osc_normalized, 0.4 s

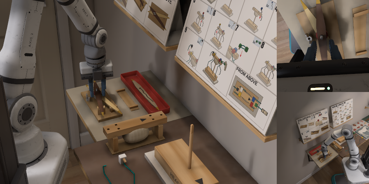R 394 -177 906, -1 0 -100, 31 -95 -1, 30. Base. Camera -977 -483 1802, 84 10 -54, 11 -99 -1

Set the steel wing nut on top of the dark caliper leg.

[0.002, 0.010, 0.134, -0.001, 0.001, 0.014, 0.45, 0.000, 0.000, 0.000]
